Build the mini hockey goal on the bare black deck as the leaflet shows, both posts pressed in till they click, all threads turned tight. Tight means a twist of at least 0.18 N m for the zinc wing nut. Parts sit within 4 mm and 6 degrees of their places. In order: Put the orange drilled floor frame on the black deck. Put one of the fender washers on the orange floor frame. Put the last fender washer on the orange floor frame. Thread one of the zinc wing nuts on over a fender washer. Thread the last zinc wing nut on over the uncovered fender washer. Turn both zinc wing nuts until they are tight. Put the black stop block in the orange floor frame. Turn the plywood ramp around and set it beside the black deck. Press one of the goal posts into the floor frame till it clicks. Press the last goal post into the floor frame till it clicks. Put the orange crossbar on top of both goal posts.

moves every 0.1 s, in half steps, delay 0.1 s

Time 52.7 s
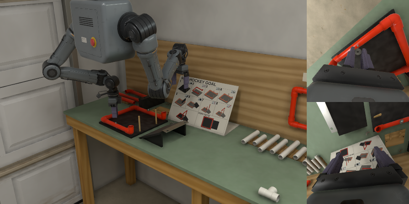C521 R533653708500600500438500579094e502628629 L433697708500600500508500600022e353614689

hold
hold
L502500501
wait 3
L500510500
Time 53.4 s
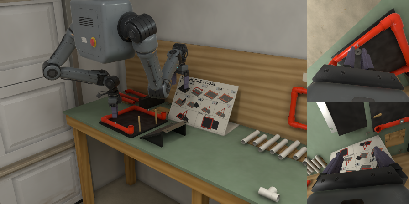C521 R533653708500600500438500579094e502628629 L434697708500600500508500600022e354615689

L500524500
L499532502
L498536499
L498530499
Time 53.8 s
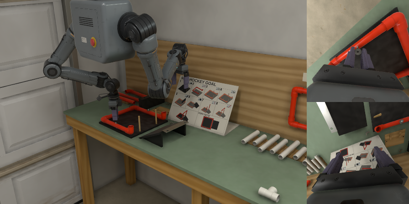C521 R533653708500600500438500579094e502628629 L434703708500600500508500600022e353614695

L500520500
L500512500
L500510500
L500508500
